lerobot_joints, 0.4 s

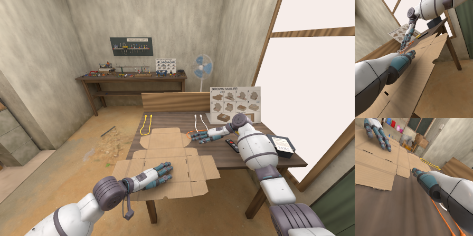R joints 67 21 -11 71 65 -89 -62, 841 -216 818, 4 13 -99, 30 94 14, 35, tips 73 128 92, 37 176 121, 5 190 126. L joints 33 43 -28 125 38 -47 3, 598 107 781, 26 -21 -94, -71 62 -33, 26, tips 72 -128 92, 35 -168 129, 6 -180 135. Torso joints 436. Base. Head 0 31. Camera 227 0 1412, 85 0 -52, 0 -100 0
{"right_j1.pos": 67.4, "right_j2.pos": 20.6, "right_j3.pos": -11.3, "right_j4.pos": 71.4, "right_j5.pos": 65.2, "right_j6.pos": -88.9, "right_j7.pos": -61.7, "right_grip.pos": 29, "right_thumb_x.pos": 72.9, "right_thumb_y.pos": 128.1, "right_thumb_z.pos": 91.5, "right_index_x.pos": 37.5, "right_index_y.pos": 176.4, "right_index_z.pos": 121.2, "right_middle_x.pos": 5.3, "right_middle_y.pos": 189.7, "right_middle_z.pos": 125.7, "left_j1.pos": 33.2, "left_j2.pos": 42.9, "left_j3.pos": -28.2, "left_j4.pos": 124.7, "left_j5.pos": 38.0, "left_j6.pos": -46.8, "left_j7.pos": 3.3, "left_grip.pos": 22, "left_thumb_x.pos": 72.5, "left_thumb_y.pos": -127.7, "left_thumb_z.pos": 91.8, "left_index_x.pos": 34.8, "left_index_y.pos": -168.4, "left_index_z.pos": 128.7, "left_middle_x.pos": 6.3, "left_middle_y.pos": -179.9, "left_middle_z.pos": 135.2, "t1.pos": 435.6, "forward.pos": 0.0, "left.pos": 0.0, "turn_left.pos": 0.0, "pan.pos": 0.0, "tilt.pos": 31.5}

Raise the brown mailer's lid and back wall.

{"right_j1.pos": 60.3, "right_j2.pos": 21.3, "right_j3.pos": -11.3, "right_j4.pos": 89.8, "right_j5.pos": 61.5, "right_j6.pos": -91.1, "right_j7.pos": -46.1, "right_grip.pos": 28, "right_thumb_x.pos": 72.0, "right_thumb_y.pos": 128.5, "right_thumb_z.pos": 91.4, "right_index_x.pos": 37.9, "right_index_y.pos": 179.0, "right_index_z.pos": 117.5, "right_middle_x.pos": 6.3, "right_middle_y.pos": 189.8, "right_middle_z.pos": 125.8, "left_j1.pos": 39.1, "left_j2.pos": 50.4, "left_j3.pos": -27.5, "left_j4.pos": 122.4, "left_j5.pos": 55.2, "left_j6.pos": -44.4, "left_j7.pos": -5.0, "left_grip.pos": 25, "left_thumb_x.pos": 72.2, "left_thumb_y.pos": -127.7, "left_thumb_z.pos": 91.9, "left_index_x.pos": 37.6, "left_index_y.pos": -175.8, "left_index_z.pos": 120.6, "left_middle_x.pos": 6.1, "left_middle_y.pos": -183.2, "left_middle_z.pos": 131.6, "t1.pos": 436.0, "forward.pos": 0.1, "left.pos": 0.2, "turn_left.pos": 0.0, "pan.pos": 0.0, "tilt.pos": 31.5}
